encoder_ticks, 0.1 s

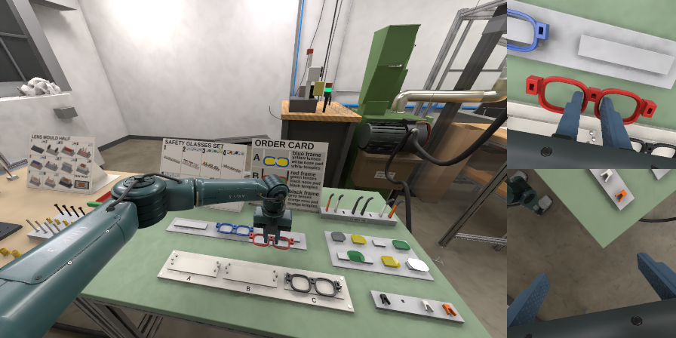R joints 64 119 -68 122 -79 82 -52, 233 -499 190, 2 2 -100, 84 -54 1, 110. L joints 83 6 -98 72 -94 79 -118, 492 -27 65, 1 -1 -100, -9 -100 1, 23. Torso joints 473. Base. Head 4 30. Camera 120 6 546, 86 6 -50, 7 -100 0
2780,3405,1272,3440,1146,2978,1452,110,2996,2112,930,2869,981,2945,705,23,473,0,0,2048,2093,2389

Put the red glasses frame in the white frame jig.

2780,3405,1272,3441,1145,2978,1452,110,3001,2205,918,3037,964,2941,783,13,473,0,0,2048,2093,2389
